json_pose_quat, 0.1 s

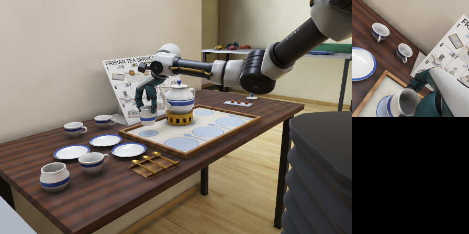R 490 -660 108, 0 0 -100, 77 -64 0, 42, tips 15 16 124, 24 72 126, 6 73 125, -10 42 56, -22 42 51. Base. Camera 335 377 396, 4 -95 -30, -100 -4 -2
{"arm": {"position": [0.490, -0.660, 0.108], "rotation": [0.002, -0.906, -0.423, 0.000], "gripper": 0.042, "thumb": [0.015, 0.016, 0.124], "index": [0.024, 0.072, 0.126], "middle": [0.006, 0.073, 0.125], "ring": [-0.010, 0.042, 0.056], "little": [-0.022, 0.042, 0.051]}, "base": [0.000, 0.000, 0.000]}

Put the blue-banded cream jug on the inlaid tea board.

{"arm": {"position": [0.490, -0.661, 0.092], "gripper": 0.027, "thumb": [0.015, 0.031, 0.122], "index": [0.023, 0.064, 0.124], "middle": [0.006, 0.065, 0.123], "ring": [-0.010, 0.043, 0.056], "little": [-0.021, 0.042, 0.051]}}
